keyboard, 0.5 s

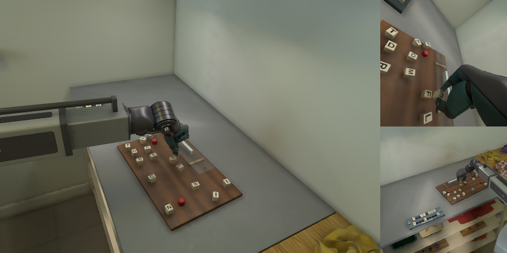R -12 580 745, 25 97 -2, 6 1 100, 2, tips 15 31 121, 16 64 122, 7 32 73, -8 28 66, -17 30 58. Base. Camera 654, 3 54 84, 100 -6 0

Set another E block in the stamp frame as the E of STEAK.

> a107 w98 q35 x2 middle 0 1 -1 ring 0 1 -1 little 0 1 -1
